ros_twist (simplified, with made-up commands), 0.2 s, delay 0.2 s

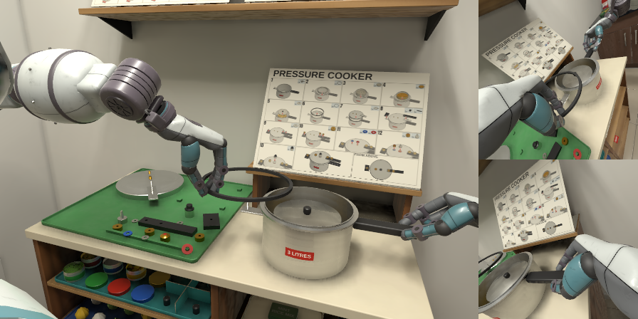R 827 -321 109, -21 80 -57, 97 25 0, 11, tips 22 37 153, 23 81 154, 9 55 78. L 633 57 176, 9 -3 -100, -92 37 -10, 1, tips 22 -47 153, 33 -68 155, 6 -70 155. Base. Camera 137 -352 455, 79 52 -32, 56 -83 1

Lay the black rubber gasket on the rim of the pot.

right_twist: {linear: {x: 0.000, y: 0.000, z: 0.000}, angular: {x: 0.00, y: 0.00, z: 0.00}}
right_gripper: {position: 0.000}
right_thumb: {thumb_x: 0.000, thumb_y: 0.000, thumb_z: 0.000}
right_index: {index_x: 0.000, index_y: 0.000, index_z: 0.000}
right_middle: {middle_x: 0.000, middle_y: 0.000, middle_z: 0.000}
left_twist: {linear: {x: 0.075, y: -0.150, z: -0.015}, angular: {x: 0.02, y: -0.01, z: -0.29}}
left_gripper: {position: 0.001}
left_thumb: {thumb_x: 0.000, thumb_y: 0.000, thumb_z: 0.000}
left_index: {index_x: 0.000, index_y: 0.000, index_z: 0.000}
left_middle: {middle_x: 0.000, middle_y: 0.000, middle_z: 0.000}
cmd_vel: {linear: {x: 0.000, y: 0.000}, angular: {z: 0.00}}
